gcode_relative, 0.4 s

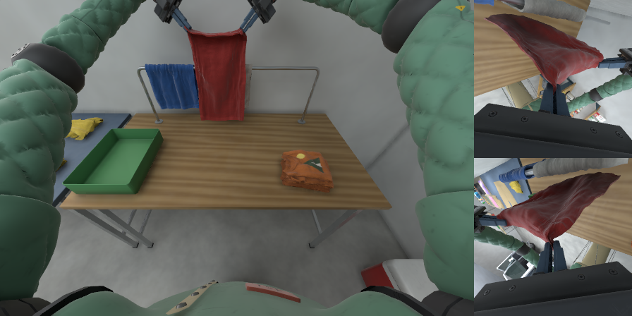R 956 -27 507, -34 66 -67, 1 -71 -70, 5. L 956 199 508, -34 -66 -67, 0 -71 71, 3. Base. Head 0 46. Camera 149 2 609, 69 0 -73, 0 -100 0

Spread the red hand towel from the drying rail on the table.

T1 G91 G1 X4.1 Y7.2 Z-39.1 A0.0 B0.0 C0.0 S4.3
T2 G91 G1 X3.9 Y7.9 Z-38.0 A0.0 B0.0 C0.0 S3.5
